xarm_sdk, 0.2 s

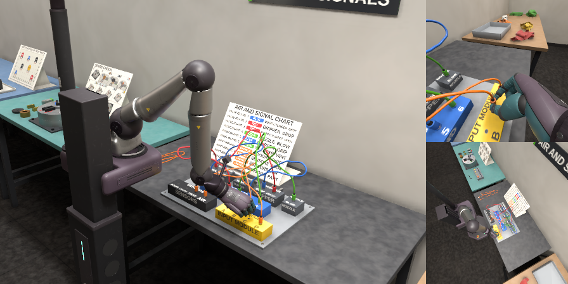R 309 -369 897, 60 3 -80, 5 -100 0, 1, tips 15 36 125, 16 59 125, 6 45 63, -10 43 56, -22 42 50. Base. Camera -744 -1133 1726, 68 61 -40, 68 -74 2
arm.set_servo_cartesian([308.6, -368.6, 897.1, -179.9, -36.6, 3.0])
arm.set_gripper_position(10)
arm.move_thumb(15.1, 36.1, 124.6)
arm.move_index(16.4, 59.4, 125.4)
arm.move_middle(6.2, 45.1, 62.7)
arm.move_ring(-9.8, 42.9, 55.7)
arm.move_little(-21.9, 42.2, 50.4)
base.move(0.0, 0.0, 0.0)

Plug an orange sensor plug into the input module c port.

arm.set_servo_cartesian([307.9, -367.6, 893.5, -179.8, -36.6, 3.0])
arm.set_gripper_position(3)
arm.move_thumb(17.1, 46.5, 121.5)
arm.move_index(17.6, 49.8, 122.1)
arm.move_middle(6.1, 45.2, 62.7)
arm.move_ring(-9.9, 43.0, 55.6)
arm.move_little(-21.6, 42.3, 50.3)
